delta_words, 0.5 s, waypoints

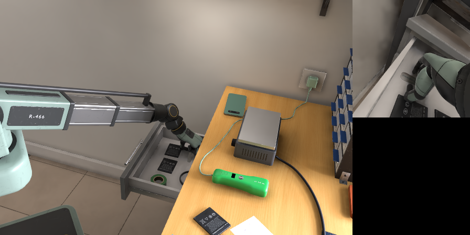R 117 1021 1184, 3 100 8, 95 0 -31, 20, tips 16 21 107, 17 71 108, 6 43 71, -10 40 63. Camera 1017, 3 58 82, 100 -5 0

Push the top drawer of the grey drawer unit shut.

R left 13 up 82 away 7 tipnear 1 cw 1 tipright 2 close 4t500503500i500498500m500501504r500500504
